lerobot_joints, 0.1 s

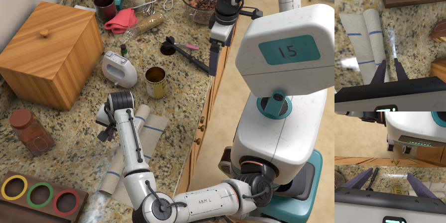R joints 155 32 -102 100 -32 104 -110, 280 -120 1117, 0 0 -100, 0 100 0, 128. L joints 127 43 -108 97 106 -88 -35, 506 226 967, 23 2 -97, 97 9 23, 30. Torso joints 217. Base. Camera 107 597 1946, 25 -47 -85, -91 -42 -4
{"right_j1.pos": 154.9, "right_j2.pos": 31.6, "right_j3.pos": -102.0, "right_j4.pos": 99.9, "right_j5.pos": -31.9, "right_j6.pos": 103.6, "right_j7.pos": -110.4, "right_grip.pos": 100, "left_j1.pos": 127.2, "left_j2.pos": 43.4, "left_j3.pos": -107.8, "left_j4.pos": 97.0, "left_j5.pos": 106.1, "left_j6.pos": -88.0, "left_j7.pos": -34.5, "left_grip.pos": 24, "t1.pos": 216.8, "forward.pos": 0.0, "left.pos": 0.0, "turn_left.pos": 0.0}

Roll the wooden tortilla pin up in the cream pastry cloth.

{"right_j1.pos": 154.7, "right_j2.pos": 31.4, "right_j3.pos": -102.1, "right_j4.pos": 99.6, "right_j5.pos": -32.0, "right_j6.pos": 103.7, "right_j7.pos": -110.5, "right_grip.pos": 100, "left_j1.pos": 129.2, "left_j2.pos": 47.0, "left_j3.pos": -107.7, "left_j4.pos": 106.0, "left_j5.pos": 107.0, "left_j6.pos": -88.3, "left_j7.pos": -29.3, "left_grip.pos": 25, "t1.pos": 216.2, "forward.pos": -0.1, "left.pos": 0.0, "turn_left.pos": 0.0}
